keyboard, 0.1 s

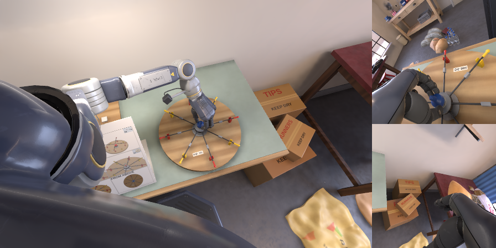R 503 253 64, 0 100 0, 43 0 91, 96, tips 15 -12 123, 21 106 124, 4 106 125, -13 107 122, -28 104 102. L 59 647 347, 0 100 0, -71 0 70, 22, tips 15 -29 124, 24 -66 125, 6 -65 125, -10 -40 65, -21 -39 59. Base. Head 25 62. Camera 1506, 0 88 47, 100 0 0

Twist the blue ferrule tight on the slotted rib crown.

L> x16
